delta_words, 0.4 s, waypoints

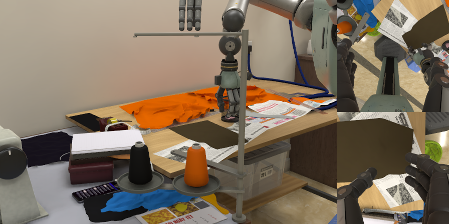R 206 408 1411, 0 100 1, 50 1 -87, 48, tips 0 -37 146, 23 29 147, 0 29 147, -23 29 147. L 70 92 1272, 0 100 0, 15 0 99, 126, tips 0 76 145, 23 -74 147, 0 -74 147, -23 -74 147. Camera 526, 0 28 96, 100 2 0

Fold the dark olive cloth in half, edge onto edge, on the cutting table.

R left 5 down 58 near 24 tipaway 0 close 8t500507500i500500499m500499500r500500499 L right 0 tipaway 0
